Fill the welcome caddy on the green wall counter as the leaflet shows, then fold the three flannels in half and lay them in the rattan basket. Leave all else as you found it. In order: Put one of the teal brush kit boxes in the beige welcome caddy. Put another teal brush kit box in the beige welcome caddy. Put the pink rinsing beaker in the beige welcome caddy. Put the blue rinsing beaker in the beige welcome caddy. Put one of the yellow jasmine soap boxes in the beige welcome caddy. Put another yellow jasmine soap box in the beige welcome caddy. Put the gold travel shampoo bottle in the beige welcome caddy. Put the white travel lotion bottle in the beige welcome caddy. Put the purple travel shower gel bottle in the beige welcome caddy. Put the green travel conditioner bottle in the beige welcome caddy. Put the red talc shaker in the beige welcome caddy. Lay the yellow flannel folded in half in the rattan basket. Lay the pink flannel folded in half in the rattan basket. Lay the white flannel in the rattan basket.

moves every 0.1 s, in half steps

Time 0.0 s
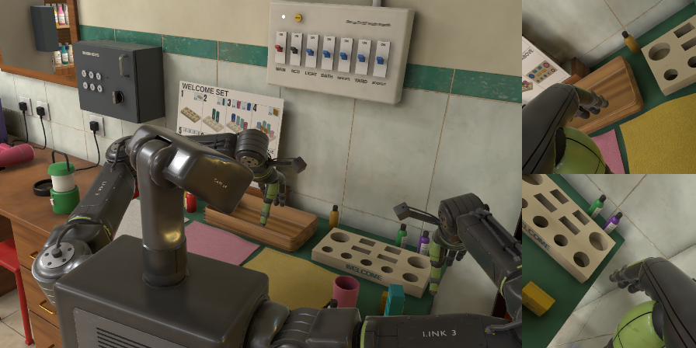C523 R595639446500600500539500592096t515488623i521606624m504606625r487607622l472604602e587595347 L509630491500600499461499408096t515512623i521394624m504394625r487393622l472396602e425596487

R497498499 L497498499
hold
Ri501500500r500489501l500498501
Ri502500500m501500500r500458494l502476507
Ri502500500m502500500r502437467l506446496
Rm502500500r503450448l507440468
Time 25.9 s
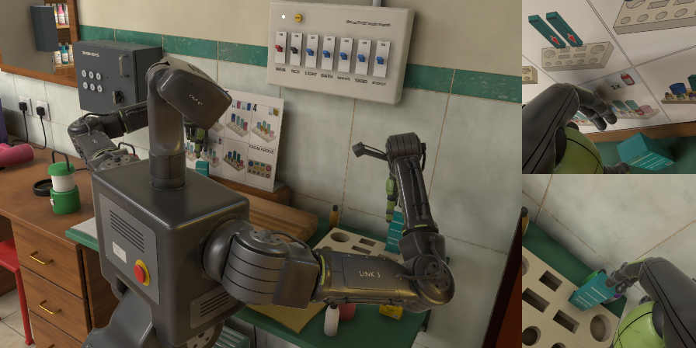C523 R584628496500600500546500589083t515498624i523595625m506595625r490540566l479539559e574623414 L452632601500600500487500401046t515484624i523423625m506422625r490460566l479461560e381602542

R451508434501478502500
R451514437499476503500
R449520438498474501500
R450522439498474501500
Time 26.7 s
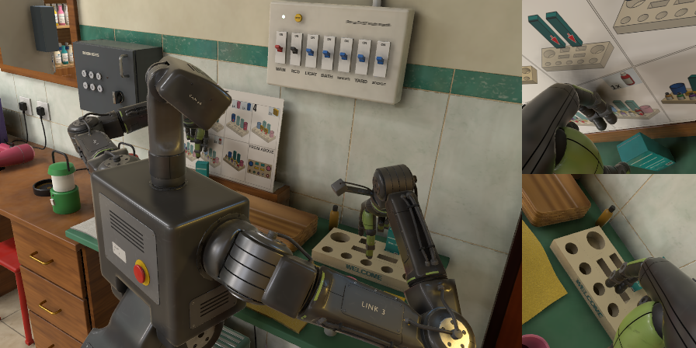C523 R562637470501600500509500600083t515498624i523595625m506595625r490540566l479539559e573631387 L452632601500600500487500401046t515484624i523423625m506422625r490460566l479461560e381601542

R449526440501476502500
R453530443499480503500
R457532447498486501500
R468528459498492501500
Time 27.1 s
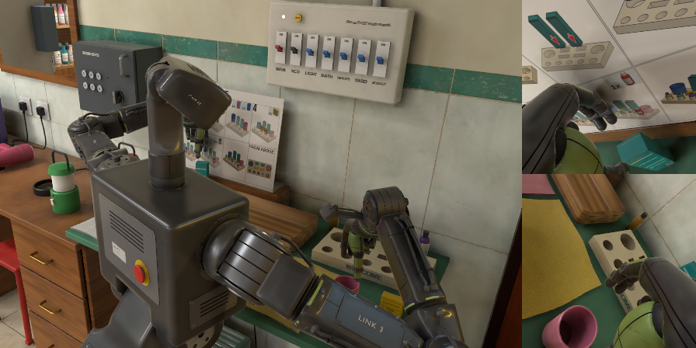C523 R553643458501600500496500600083t515498624i523595625m506595625r490540566l479539559e569633372 L452632601500600500487500401046t515484624i523423625m506422625r490460566l479461560e381601542

R480518473501494502500
R490508488
hold
hold
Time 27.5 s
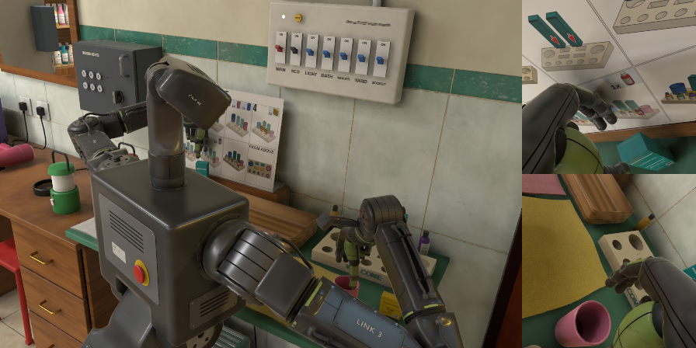C523 R551645456500600500494500600083t515498624i523595625m506595625r490540566l479539559e567633367 L452632601500600500487500401046t515484624i523423625m506422625r490460566l479461560e381601542

R501498497
L501500497t500498500i500501500m500501500l500500499
L502506496t500492499i500504499m500504499r500499499l500500498
L504514495500502500500t500497500i500501500m500501500r500499500l500500499
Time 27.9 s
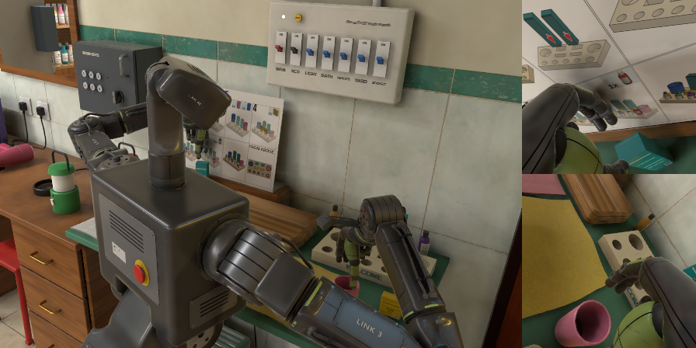C523 R551645456500600500494500600083t515498624i523595625m506595625r490540566l479539559e567632366 L452633601500600500487500401040t515479624i523425625m506424625r490460565l478461559e381602542

L506520494500504500500t500501500m501501500r500500501l501500500
L506524494500504500500t500503501
L502526496
L501528497
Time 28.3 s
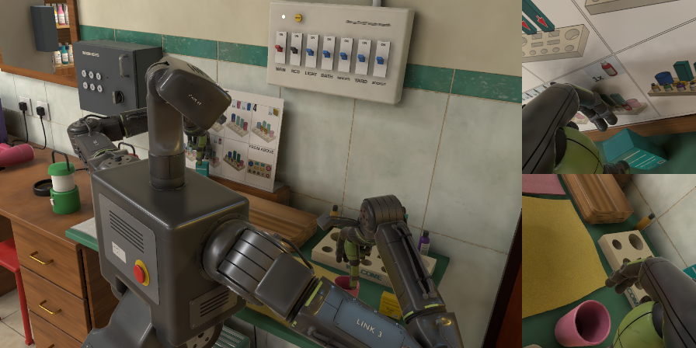C523 R551645456500600500494500600083t515498624i523595625m506595625r490540566l479539559e567632366 L453639600500600500485500401043t515482624i524424625m507424625r490460566l479461559e381602542

L499528496
L499526496
L501520497
L499512498
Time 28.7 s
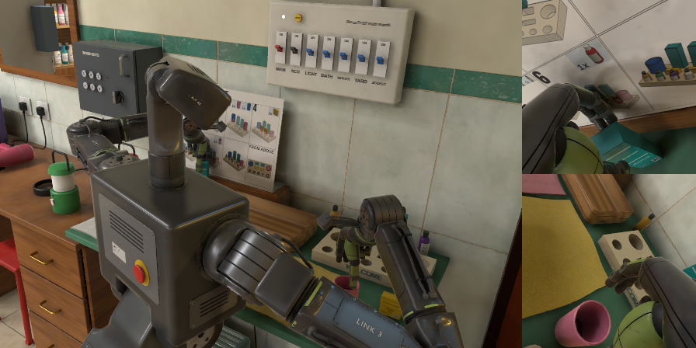C523 R551645456500600500494500600083t515498624i523595625m506595625r490540566l479539559e567632366 L453645600500600499485499401043t515482625i524424625m507424625r490460566l479461559e380603542

hold
hold
Lt500496500i500503500m500503500
Lt500494500i500505500m500505500
Li500505500
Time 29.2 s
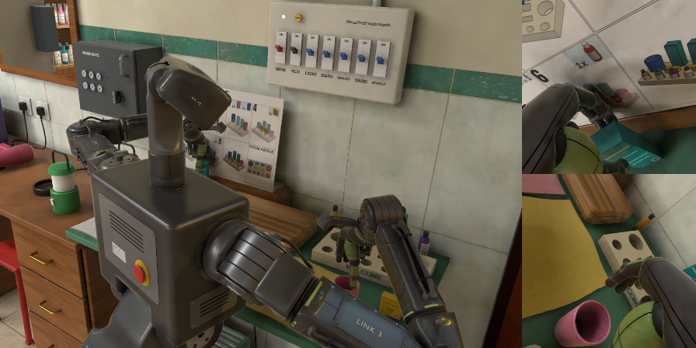C523 R551645456500600500494500600083t515498624i523595625m506595625r490540566l479539559e567632366 L453645600500600499485499401037t515479625i524427625m507427625r490460566l479461559e380604542

Lt500495500i500505500m500505500
Lt500496500i500505500m500505500
Lt500496500i500505500m500505500
Lt500495500i500505500m500505500
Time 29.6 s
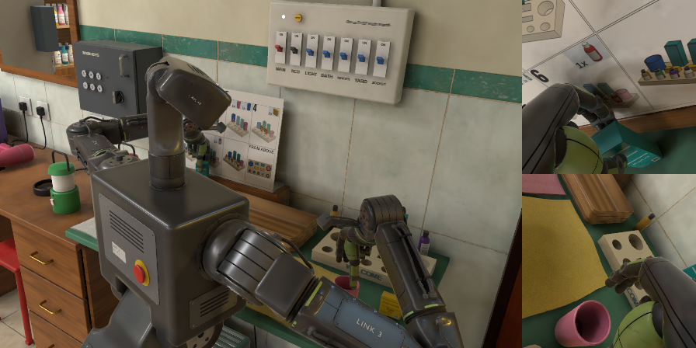C523 R551645456500600500494500600083t515498624i523595625m506595625r490540566l479539559e567632366 L453645600500600499485499401025t515473625i524433625m507433625r490460566l479461559e380604542

Lt500495500i500505500m500505500
Lt500497499i500501499m499501499
Lt501489497i499504499m499504498r500500498l500500499
Lt502481494i499508498m499507497r500500497l500500497
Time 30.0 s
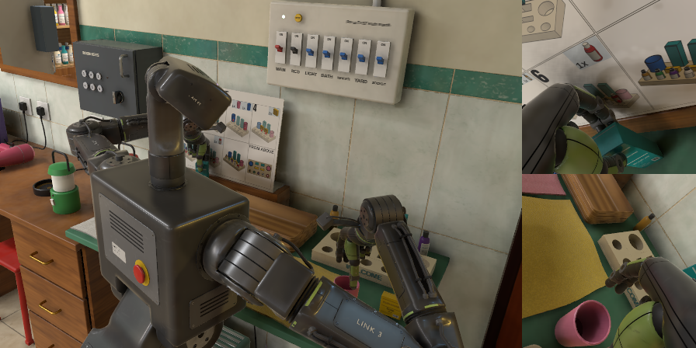C523 R551645456500600500494500600083t515498624i523595625m506595625r490540566l479539559e567632366 L453645600500600499485499401022t515472625i524434625m506434625r490460566l479461559e380604542

Lt502478493i499510497m500510496
Li499512496m500511496r500500497l501500497
Lr500500497
Ll501499498
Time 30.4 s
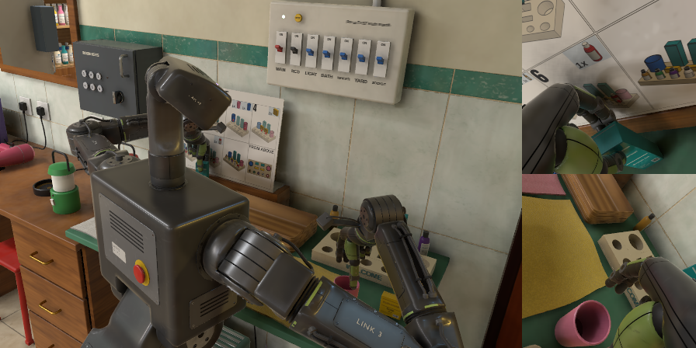C523 R551645456500600500494500600083t515498624i523595625m506595625r490540566l479539559e567632366 L453645600500600499485499401020t515471624i524436625m507435625r491460562l479461555e380604542

Lr500500497l500500498
hold
Lr499500497l500500498
hold
L501496497
L499480496r500499499l500499499
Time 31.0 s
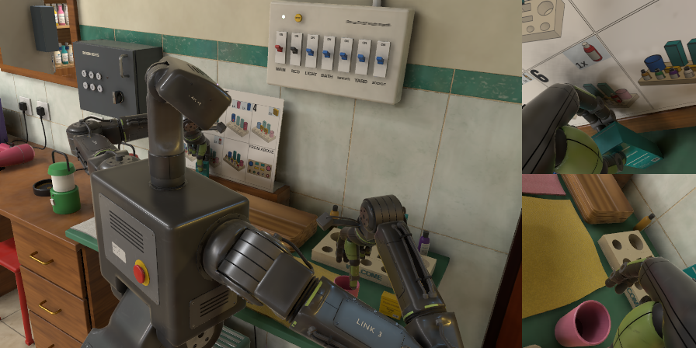C523 R551645456500600500494500600083t515498624i523595625m506595625r490540566l479539559e567632366 L453645600500600499485499401020t515471624i524436625m507435625r490460558l479460552e380604542

L497458492
L502438484503504501500
L510424475503508501500r500499499l500499499
L522424461500512500500
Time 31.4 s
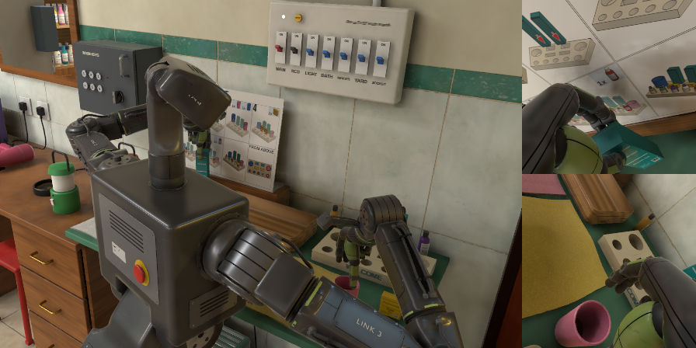C523 R551645456500600500494500600083t515498624i523595625m506595625r490540566l479539559e567632366 L454631596500600501481501402020t515471624i524436625m507435625r490459557l478459551e380602542

L533430452500516500500
L544444447500516500500r500498499
L556462446500514500500
L565480450500510500500e542482520
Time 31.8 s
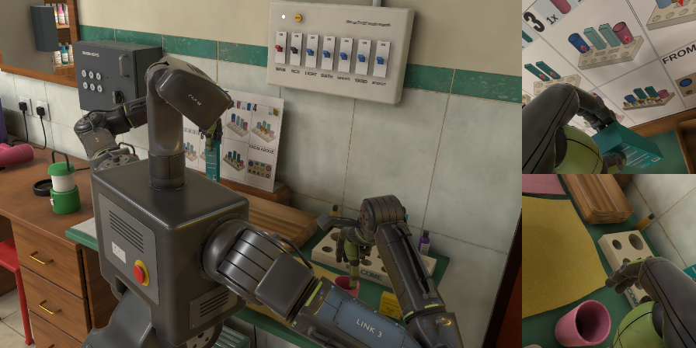C523 R551645456500600500494500600083t515498624i523595625m506595625r490540566l479539559e567632366 L465621585500600501470501405020t515471624i524436625m507435625r490457556l478459551e385600545

L574492449500508500500e550478522
L577498449500508500500
L577500449500508500500
L577500449500506500500
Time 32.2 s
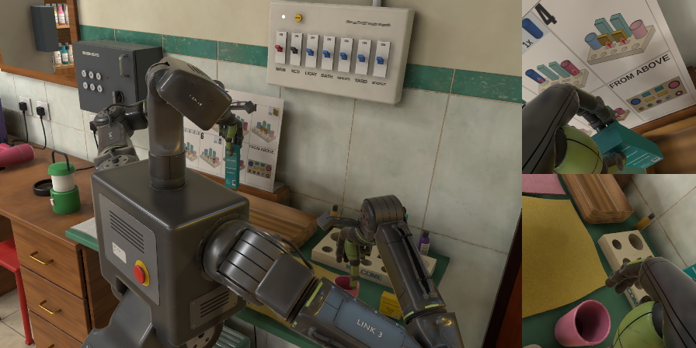C523 R551645456500600500494500600083t515498624i523595625m506595625r490540566l479539559e567633367 L482621574500600501465501406020t515471624i524436625m507435625r490457556l478459551e397596550

L576498448500506500500
L576498448500506500500
L577498449499506498500
L575500450499506498500e571482506
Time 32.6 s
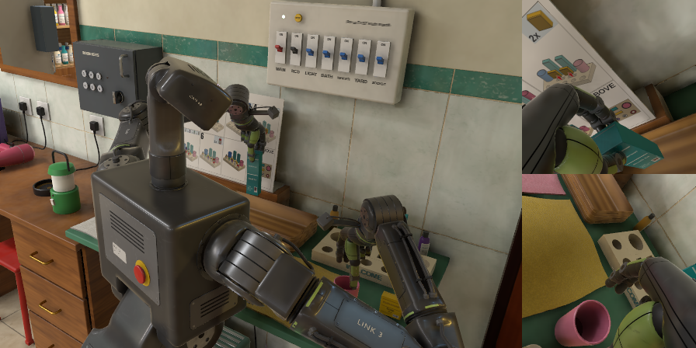C523 R551645456500600500494500600083t515498624i523595625m506595625r490540566l479539559e567633367 L499621563500600501460501408020t515471624i524436625m507435625r490457556l478459551e413593553

L574500449500508500500
L574498449500508500500
L577498449500506500500
L577498449500506500500
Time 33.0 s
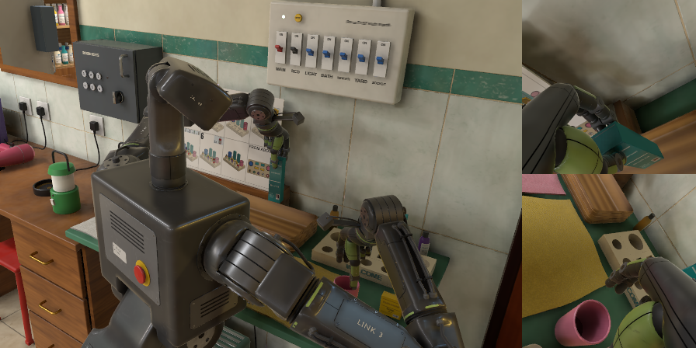C523 R551645456500600500494500600083t515498624i523595625m506595625r490540566l479539559e567633366 L516621552500600500456500410020t515471624i524436625m507435625r490457556l478459551e431590553

L574500449502506499500
L574500449501506497500e578488480
L573500451499506498500e577488475
L573498451500508500500e577490471
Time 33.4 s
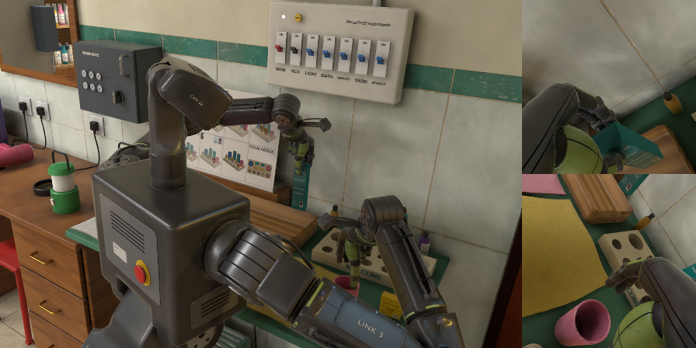C523 R551645456500600500494500600083t515498624i523595625m506595625r490540566l479539559e567632366 L533622542500600500452500412020t515471624i524436625m507436625r490457556l478459551e448588549

L575498450502508499500e576492466
L575498450501506497500
L574502453499506498500
L576508459
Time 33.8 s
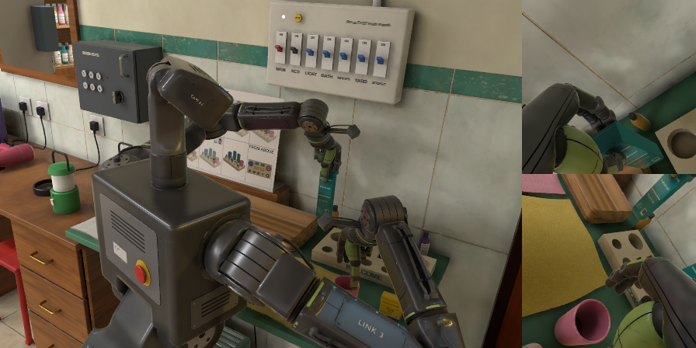C523 R551645455500600500494500600083t515498624i523595625m506595625r490540566l479539559e567632366 L550623531500600500447500415020t515471624i524436625m507436625r490457556l478459551e464587541

L578512465
L579516471500502500500
L581518473
L577522475e561508433
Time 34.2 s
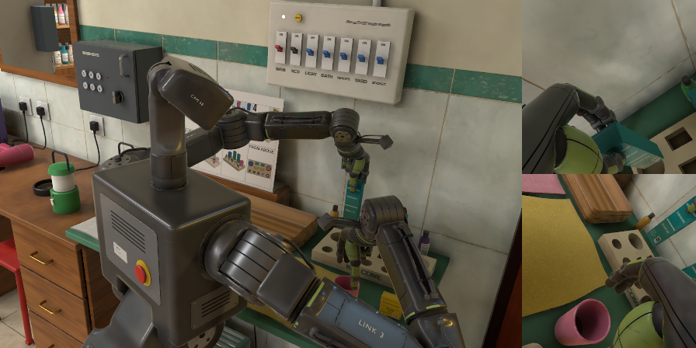C523 R551645456500600500494500600083t515498624i523595625m506595625r490540566l479539559e567632366 L569627524499600499447499415020t515471624i524436625m507436625r490457556l478459551e480589528

L572530479
L553532486
L532534493
L513522501
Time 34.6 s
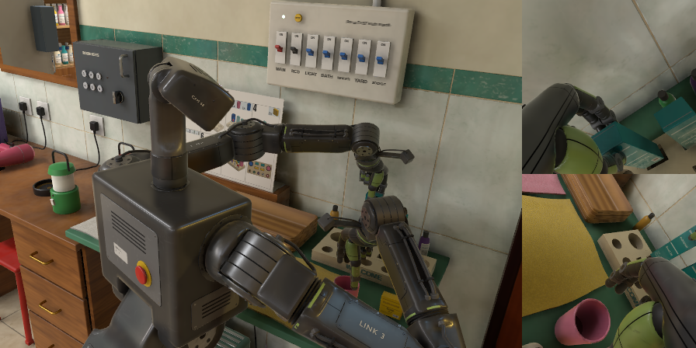C523 R551645455500600500494500600083t515498624i523595625m506595625r490540566l479539559e567633367 L580635521499600500447499415020t515471624i524436625m507436625r490457556l478459551e490592517

hold
hold
hold
hold
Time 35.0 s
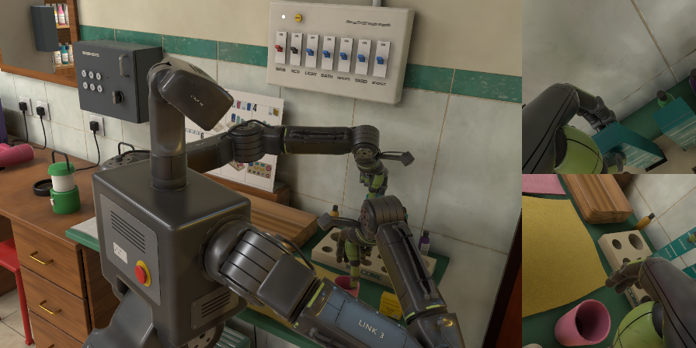C523 R551645455500600500494500600083t515498624i523595625m506595625r490540566l479539559e567633367 L580635522499600500447499415020t515471624i524436625m507436625r490457556l478459551e490593516

hold
hold
L494498502
hold
hold
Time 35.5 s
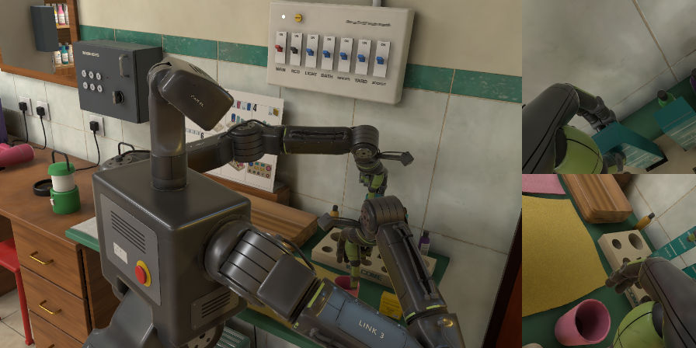C523 R551645456500600500494500600083t515498624i523595625m506595625r490540566l479539559e567633367 L579635522499600500447500415020t515471624i524436625m507436625r490457556l478459551e490593517

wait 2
L497500499497500499500
L496502501
L496504501
L496504501
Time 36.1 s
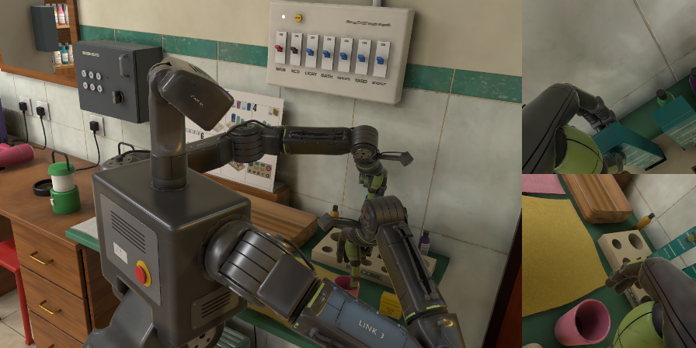C523 R551645456500600500494500600083t515498624i523595625m506595625r490540566l479539559e567633367 L579636522500600499447499415020t515471624i524436625m507436625r490457556l478459551e490594517

L496506498
L496506498
L497508499
L496508501
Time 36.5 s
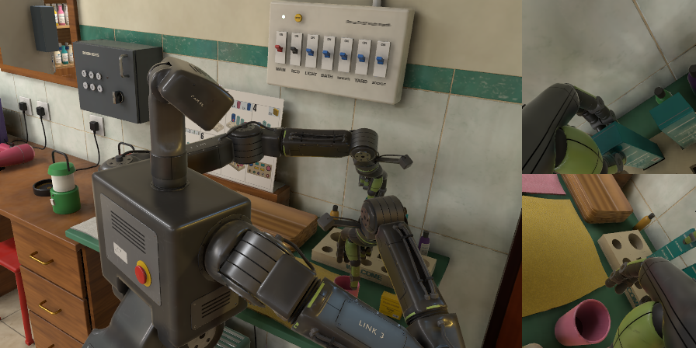C523 R551645455500600500494500600083t515498624i523595625m506595625r490540566l479539559e567633367 L579638522500600499447499415020t515471624i524436625m507436625r490457556l478459551e490595517

L496508501
L497508499
L497508499
L497508499
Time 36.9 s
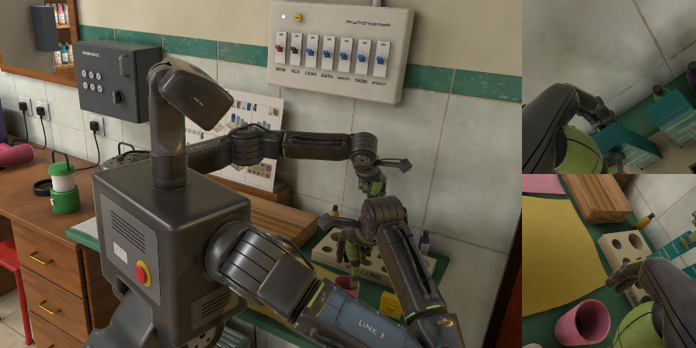C523 R551645456500600500494500600083t515498624i523595625m506595625r490540566l479539559e567633367 L579640522500600499447499415020t515471624i524436625m507436625r490457556l478459551e490596518

L496510501
L496510501
L496508501
L497508499
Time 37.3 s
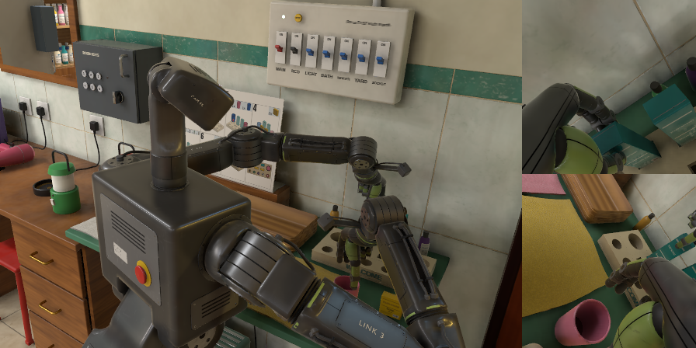C523 R551645456500600500494500600083t515498624i523595625m506595625r490540566l479539559e567633367 L579643522499600499447499415020t515471624i524436625m507436625r490457556l478459551e490598518

L497508499
L497508499
L497498499
hold
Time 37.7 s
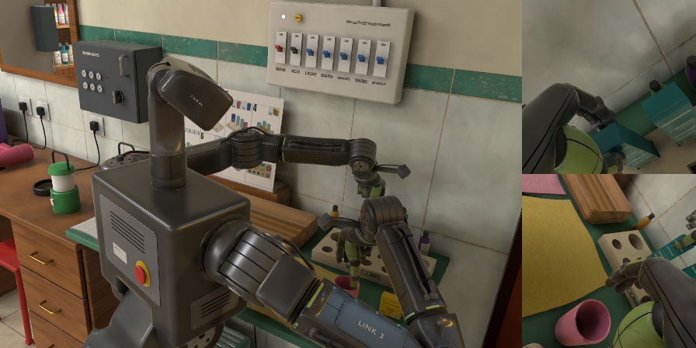C523 R551645455500600500494500600083t515498624i523595625m506595625r490540566l479539559e567633367 L579643522500600499447499415020t515471624i524436625m507436625r490457556l478459551e490598518

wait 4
Lm499509497
Lt501490498i499505499m500504499
Lt500501500i500499500m501500500
Lt500502500i500498500m500498500
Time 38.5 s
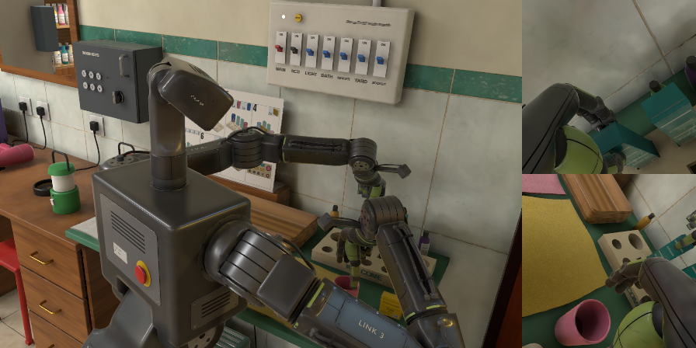C523 R551645456500600500494500600083t515498624i523595625m506595625r490540566l479539559e567633367 L579643522500600499447499415022t515472625i524435625m507435625r490457556l478459551e490598518

Lt500504500i500496500m500496500
Lt500510500i500490500m499490500r500501502l500501502
Lr500501504l500501503
Lt500506500r500503505l501502506
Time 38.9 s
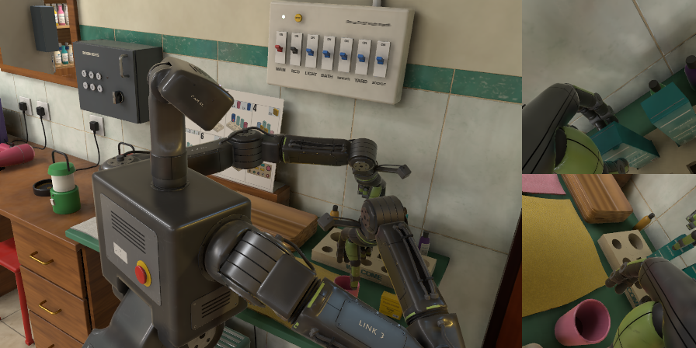C523 R551645456500600500494500600083t515498624i523595625m506595625r490540566l479539559e567633367 L579644522500600499447499415040t515481625i524426625m506426625r490458558l478459552e490598518

Lr500501506l500500504
Ll500500502
Lr500500504l500500502
L496484501
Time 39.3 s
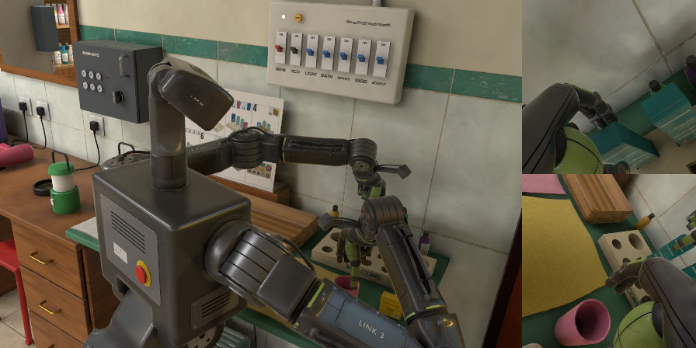C523 R551645455500600500494500600083t515498624i523595625m506595625r490540566l479539559e567633367 L579644522500600499447499415043t515483625i524424625m506424625r490459564l478460557e490598518

L496462501t500501500i500499500m500499500
L487444502t500512500i500487500m500487500l500500501
L474438505t500519500i500480500m500480500l500500501
L450448511
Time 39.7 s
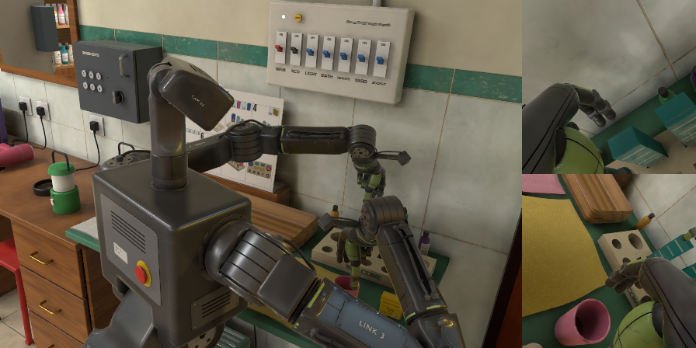C523 R551645455500600500494500600083t515498624i523595625m506595625r490540566l479539559e567632367 L577633522500600499447499415066t515493625i524412626m506412626r490460565l478460558e488593520

L426472518
L412484522l501501501e434486570
L408488525500498500500e430488565
L409492526
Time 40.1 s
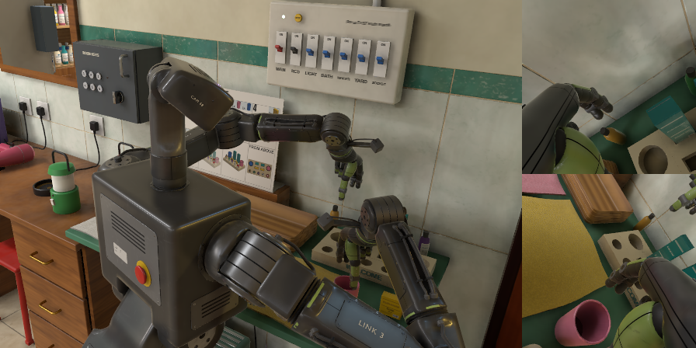C523 R551645456500600500494500600083t515498624i523595625m506595625r490540566l479539559e567633367 L560629527500600499447500415082t515502625i524404625m506404625r490460566l479461560e474590534

L411496528
L413500536501498502500
L414504545501496502500
L416506546498496501500
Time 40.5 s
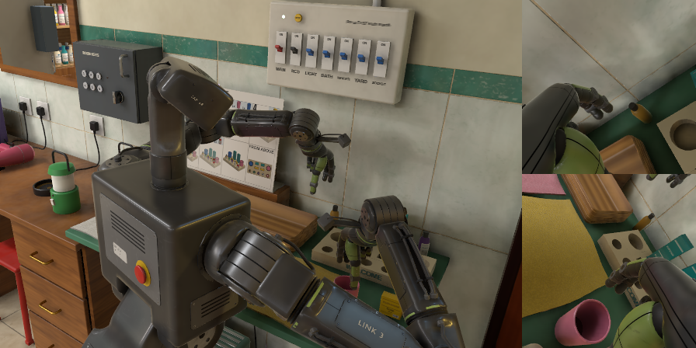C523 R551645455500600501494499600083t515498624i523595625m506595625r490540566l479539559e567632366 L541629535501600501449501414083t515502625i524404625m506404625r490460566l479461560e458592545

L416506546e418504535
L416506546498496501500
L417504548
L418506547499496503500
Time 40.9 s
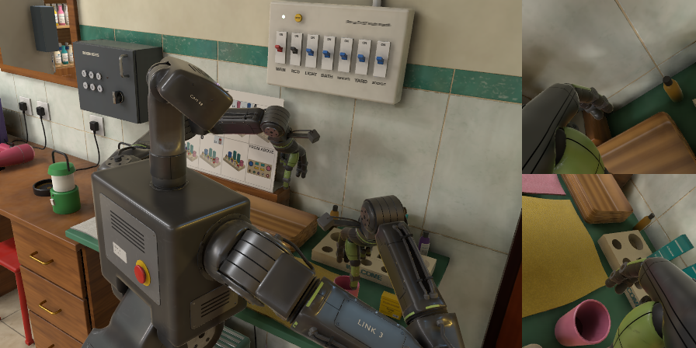C523 R551645456500600500494500600083t515498624i523595625m506595625r490540566l479539559e567632366 L523630545501600500451500413083t515502625i524404625m506404625r490460566l479461560e439594552

L417506545
L417506545500496500500
L417504545
L417504545500496500500e411504496
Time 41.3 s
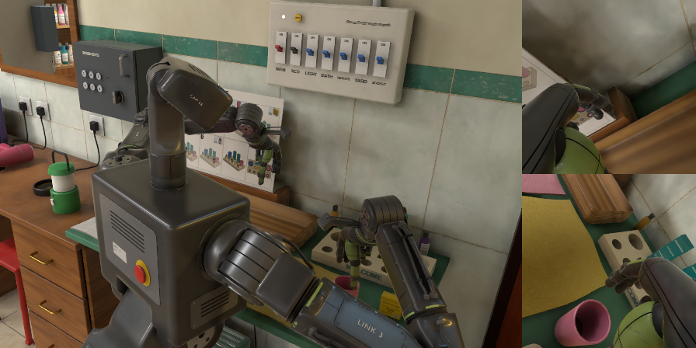C523 R551645456500600500494500600083t515498624i523595625m506595625r490540566l479539559e567632366 L506632555500600500453500412083t515502625i524404625m506404625r490460566l479461560e420597554

L420504546
L418504547501496502500
L418506547
L419506544500496500500
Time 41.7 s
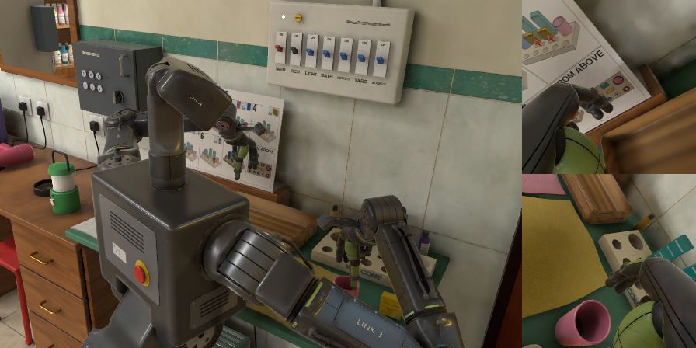C523 R551645456500600500494500600083t515498624i523595625m506595625r490540566l479539559e567633366 L488633566500600500455500410083t515502625i524404625m506404625r490460566l479461560e401599551

L419504544
L417504545500496500500
L417504545
L417504545500496500500
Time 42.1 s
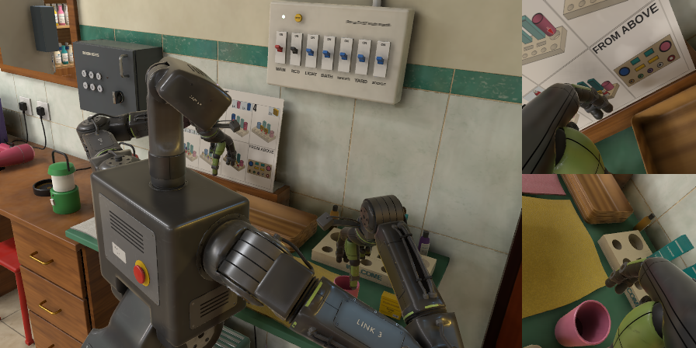C523 R551645456500600500494500600083t515498624i523595625m506595625r490540566l479539559e567633366 L470635576500600500458500409083t515502625i524404625m506404625r490460566l479461560e384602544

L419504544500496500500
L421504543500496500500
L422504545500496500500
L420506546501496502500
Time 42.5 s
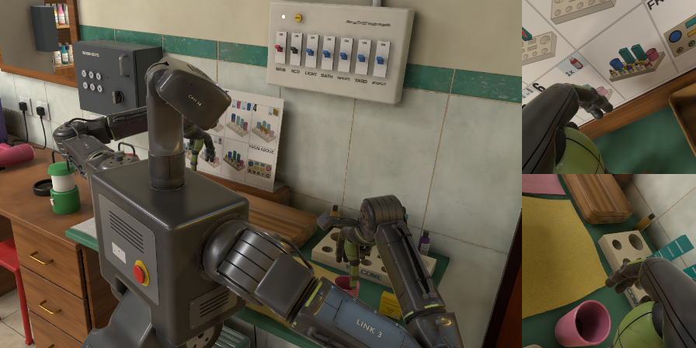C523 R551645456500600500494500600083t515498624i523595625m506595625r490540566l479539559e567633366 L453636586501600499460500408083t515502625i524404625m506404625r490460566l479461560e372604536

L419506544501496502500
L420508546500496500500
L423512546500496500500
L426520547500496500500e478508478
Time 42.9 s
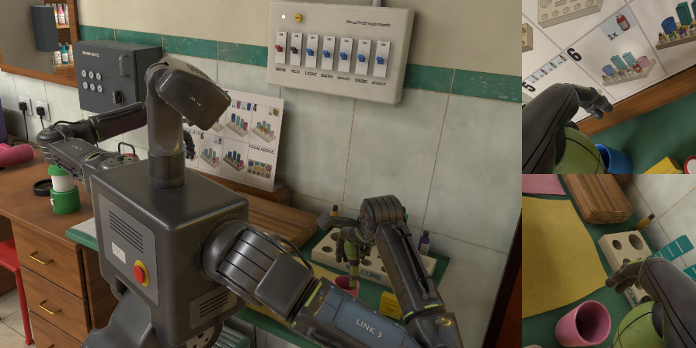C523 R551645456500600500494500600083t515498624i523595625m506595625r490540566l479539559e567633366 L435638596500600499463500407083t515502625i524404625m506404625r490460566l479461560e365604529

Re501504504 L428528547500496500500e483510482
L440528540501496502500
L455520530501496502500
L473514518
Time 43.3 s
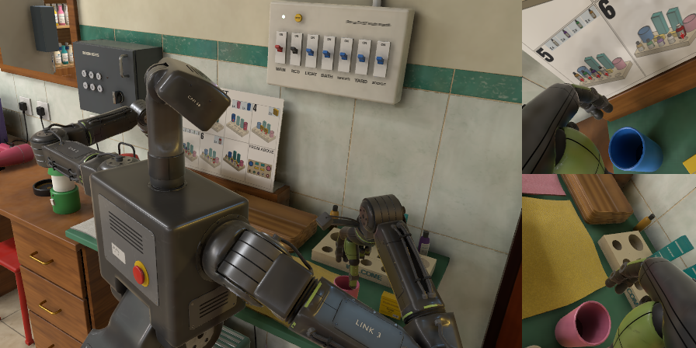C523 R551645456500600500494500600083t515498624i523595625m506595625r490540566l479539559e567633367 L422644606500600499466499406083t515502625i524404625m506404625r490460566l479461560e362605526

hold
hold
hold
L501496497
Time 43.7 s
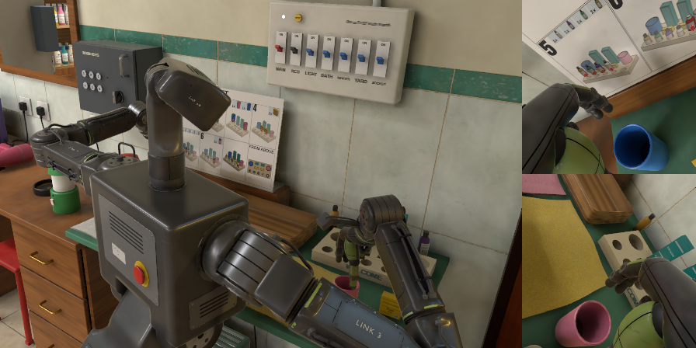C523 R551645456500600500494500600083t515498624i523595625m506595625r490540566l479539559e567633367 L420645607500600499466499406083t515502625i524404625m506404625r490460566l479461560e362605526

hold
L504496495
hold
hold
hold
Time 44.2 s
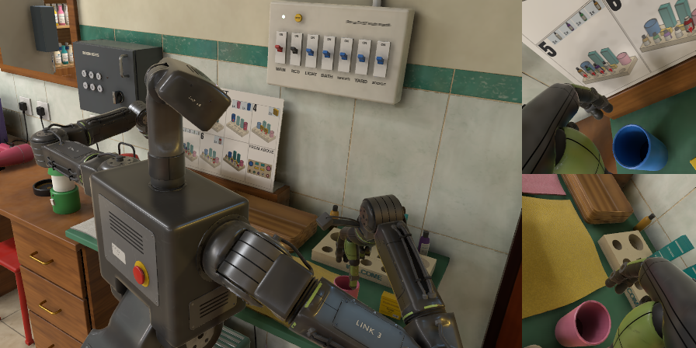C523 R551645456500600500494500600083t515498624i523595625m506595625r490540566l479539559e567633367 L421645606500600499466499406083t515502625i524404625m506404625r490460566l479461560e362605526

R502506499t500504500i500499500m500498500
R503514501t500510501i500496500m500495500r500500499l500500499
R506522501t500504500i500499500m500498500r499500500l499500500
R506526501t500499500i500499500l500500501
